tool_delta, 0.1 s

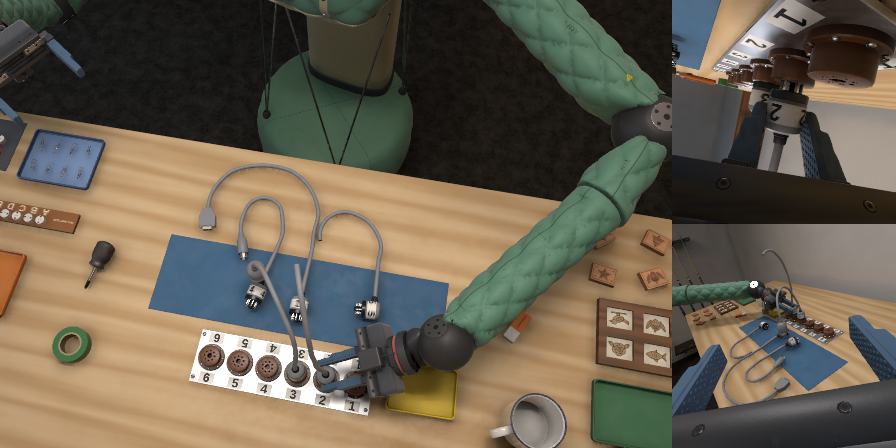R -461 779 546, 73 7 -68, -68 0 -74, 110. L -17 1005 139, -89 43 -18, 20 0 -98, 30. Camera 1863, 0 93 38, 100 0 0

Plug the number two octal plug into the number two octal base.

R500500500 L509500506499501500470
